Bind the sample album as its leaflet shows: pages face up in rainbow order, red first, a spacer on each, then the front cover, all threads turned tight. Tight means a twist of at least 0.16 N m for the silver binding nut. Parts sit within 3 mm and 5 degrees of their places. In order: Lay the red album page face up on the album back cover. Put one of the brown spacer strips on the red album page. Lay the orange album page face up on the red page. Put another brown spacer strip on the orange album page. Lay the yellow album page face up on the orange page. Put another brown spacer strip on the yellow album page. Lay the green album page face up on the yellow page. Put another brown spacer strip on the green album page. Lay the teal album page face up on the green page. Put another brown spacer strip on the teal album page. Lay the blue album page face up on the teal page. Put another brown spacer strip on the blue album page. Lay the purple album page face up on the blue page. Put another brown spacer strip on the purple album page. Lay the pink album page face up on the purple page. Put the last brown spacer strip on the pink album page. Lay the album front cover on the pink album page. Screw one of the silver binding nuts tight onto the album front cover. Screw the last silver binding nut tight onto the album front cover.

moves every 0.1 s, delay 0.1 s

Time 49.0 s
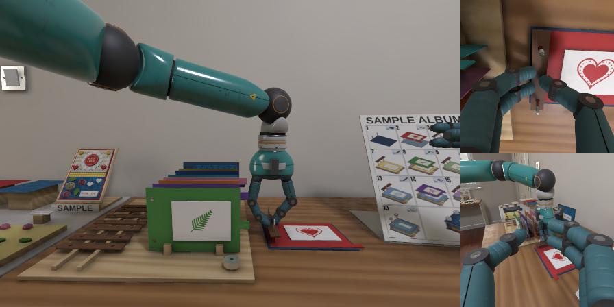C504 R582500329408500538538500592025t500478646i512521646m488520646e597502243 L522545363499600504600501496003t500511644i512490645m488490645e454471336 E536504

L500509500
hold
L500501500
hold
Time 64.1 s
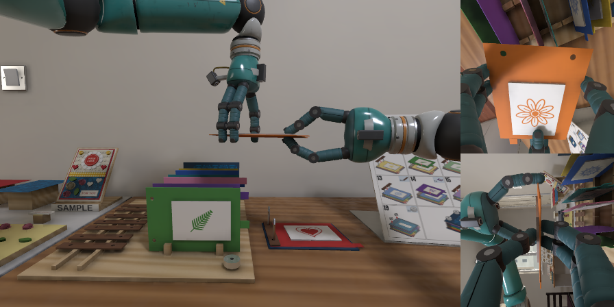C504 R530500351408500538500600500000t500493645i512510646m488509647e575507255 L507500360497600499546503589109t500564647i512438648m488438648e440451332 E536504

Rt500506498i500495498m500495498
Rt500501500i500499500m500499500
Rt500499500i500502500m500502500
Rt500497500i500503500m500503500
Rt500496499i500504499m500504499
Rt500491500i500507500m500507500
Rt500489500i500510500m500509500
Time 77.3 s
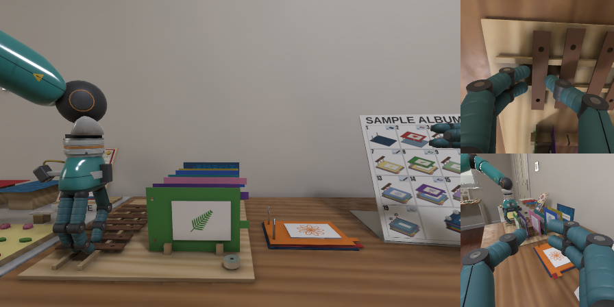C504 R582500330408500539539500592025t500478645i512521646m488521647e597502244 L440546341500600500503500600017t500517646i512484647m488481647e388450301 E536504

Lt500495500i500506500m500506500
Lt500495500i500506500
Lt500494500i500501500m500505500
Lt500494499i500500499m500505500
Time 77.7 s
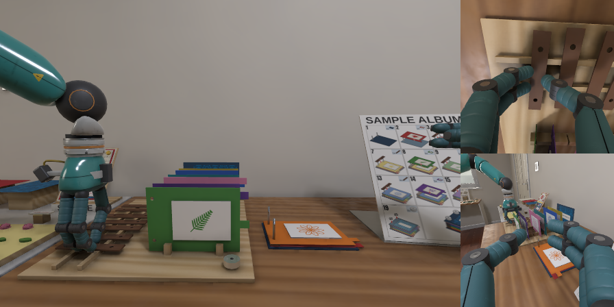C504 R582500330408500539539500592025t500478645i512521646m488521647e597502244 L440546341500600500503500600009t500513646i512487648m488486647e388450301 E536504

Lt500493499m500503500
Lt500494498i500506498m500504499
Lt500494497i500508498m500506498
Lt500494497i500508498
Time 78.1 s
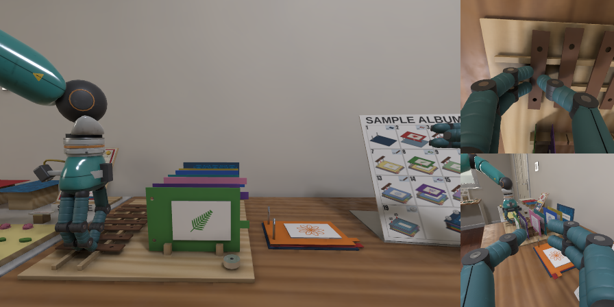C504 R582500330408500539539500592025t500478645i512521646m488521647e597502244 L440546342500600500503500600004t500509645i512488647m488487647e388450301 E536504

Li500508498m500507498
L500502500t500492496i500509497
Lt500491496m500506498
L500501500
L500500500t500489495i500509497m500507497
L500499500i500510496
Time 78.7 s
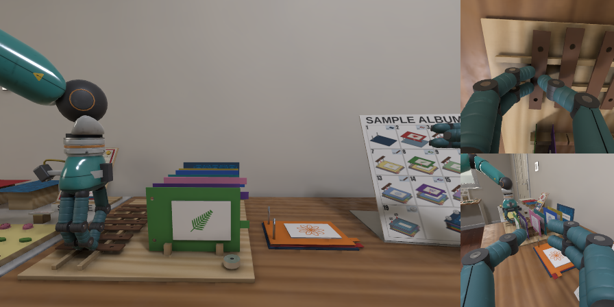C504 R582500330408500539539500592025t500478645i512521646m488521647e597502244 L440546341500600500503500600003t500509645i512489647m488489646e388450301 E536504

L500495500t500488494i500511496m500508496
L500488500500501500500
L500475500500505500500t500486493i500512495m500510496
L500461500500511500500
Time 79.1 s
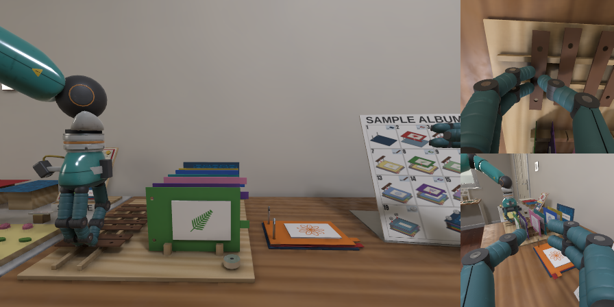C504 R582500330408500539539500592025t500478645i512521646m488521647e597502244 L440542341500600500505500600003t500509645i512489647m488489646e387449298 E536504

L500452499500516500500t500484492i500513494m500511495e490498484
L500448499499518500500
L506452501499519500500t500483491i500515494m500512495
L515461504499519500500
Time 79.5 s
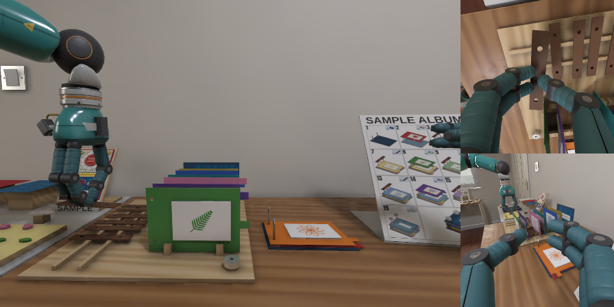C504 R582500330408500539539500592025t500478645i512521646m488521647e597501244 L440523341500600500525500597003t500509645i512489647m488489646e384448293 E536504

L528474508500519500500t500481490i500516493m500513494
L541487512500519500500
L549496514500519500500t500480489i500517492m500515493
L552500516500518500500
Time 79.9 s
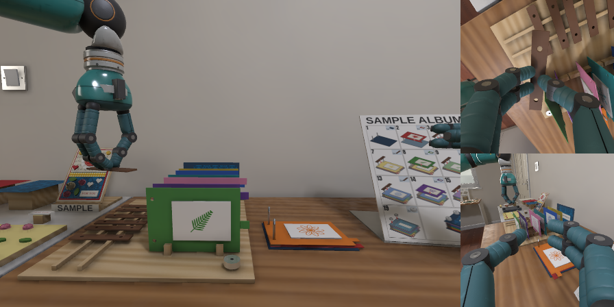C504 R582500330408500539539500592025t500478645i512521646m488521647e597502244 L451511345500600500552500586003t500509645i512489647m488489646e389449302 E536504

L552501516500518500500
L552500515500518500500
L552500515500518500500e544504531
L552500515500519500500
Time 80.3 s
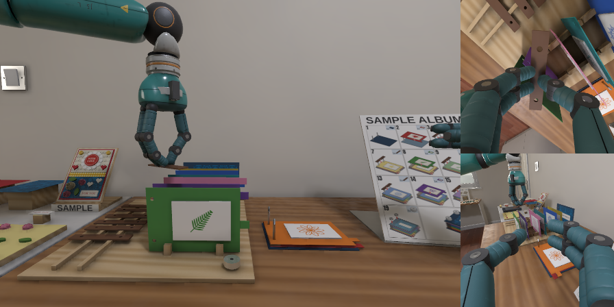C504 R582500330408500539539500592025t500478645i512521646m488521647e597501244 L474511352500600500573500568003t500509645i512489647m488489646e406452319 E536504

L553500515501519499500
L552501515501518499500
L551501515500518499500
L549502514500518500500
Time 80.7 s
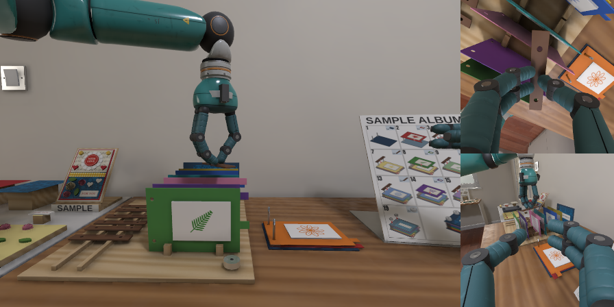C504 R582501330408500539539500592025t500478645i512521646m488521647e596501244 L497511359500600500590500544003t500509645i512489647m488489646e427455330 E536504

L542511512501519500500
L531524509501519499500
L518536506501518499500
L507543503501517500500e506515502
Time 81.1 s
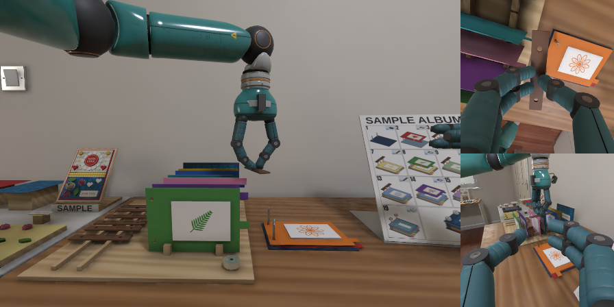C504 R582501330408500539539500592025t500478645i512521646m488521647e596501244 L515516364500600499599500517003t500509645i512489647m488489646e446459334 E536504

L501541501501514500500
L500529500500508499500
L500516500500503499500
L500507500
